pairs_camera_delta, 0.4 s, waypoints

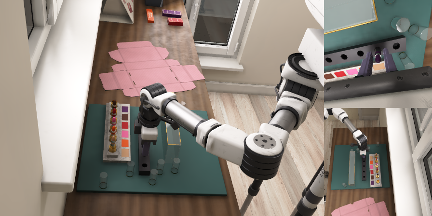R -56 135 1185, -14 77 63, 7 64 -77, 26. Base. Camera 1723, 13 -76 -63

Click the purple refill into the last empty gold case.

position x=+0 y=+0 z=+0 rotation rx=+0.1 ry=-0.2 rz=+0.2 grip=-26 | base forward=+0 left=+0 turn_left=+0.0
